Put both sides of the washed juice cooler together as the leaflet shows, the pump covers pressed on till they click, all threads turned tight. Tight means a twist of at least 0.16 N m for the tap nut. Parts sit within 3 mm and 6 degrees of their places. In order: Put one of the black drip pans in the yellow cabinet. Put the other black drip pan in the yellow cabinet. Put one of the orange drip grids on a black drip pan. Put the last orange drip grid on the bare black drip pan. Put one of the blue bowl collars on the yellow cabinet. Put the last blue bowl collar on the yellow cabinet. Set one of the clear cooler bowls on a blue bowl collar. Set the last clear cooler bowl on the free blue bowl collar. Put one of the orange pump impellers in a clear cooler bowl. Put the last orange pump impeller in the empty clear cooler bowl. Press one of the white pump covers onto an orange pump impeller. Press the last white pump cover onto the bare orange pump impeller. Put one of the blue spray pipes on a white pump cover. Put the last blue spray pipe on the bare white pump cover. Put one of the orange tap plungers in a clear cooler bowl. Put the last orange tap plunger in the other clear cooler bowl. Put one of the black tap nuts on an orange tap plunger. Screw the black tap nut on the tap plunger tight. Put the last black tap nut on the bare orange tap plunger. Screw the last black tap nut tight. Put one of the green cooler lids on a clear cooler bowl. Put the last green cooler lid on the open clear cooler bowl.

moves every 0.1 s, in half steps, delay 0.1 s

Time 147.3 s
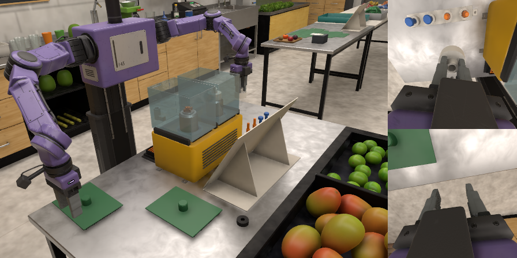C527 R406648421500600500576500435054e366563489 L551626598500600500415500447022e527557677

L460362445e502448464
L456364441e501442456
L454366437
L450372433
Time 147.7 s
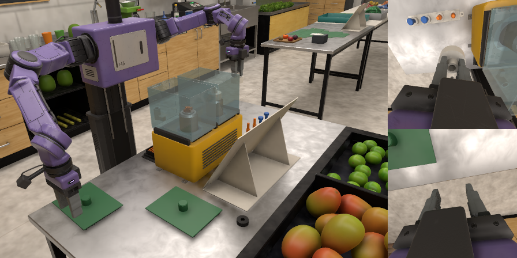C527 R406648421500600500576499435054e366563489 L545604589500600500415500447022e527549671

L445378429
L440390422e488434429
L434406417e484440423
L427428408e482448416
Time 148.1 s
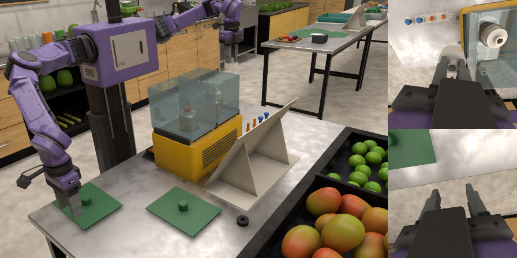C527 R406648421500600500576499435054e366563489 L536586578500600501415500447022e525538660

L419450401e479454408
L413468393e477462401
L407480388e474470396
L404490385e468476390
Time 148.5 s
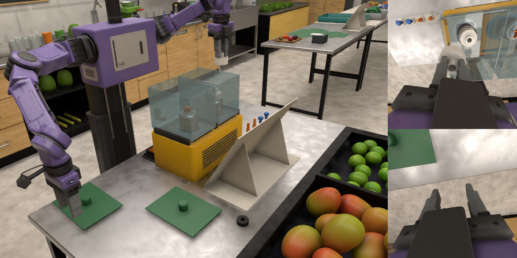C527 R406648421500600499576499435054e366563489 L523580562500600501415501447022e522531645

L402496384e462482388
L402504384e455488387
L404512385e450498386
L405524386e449510387
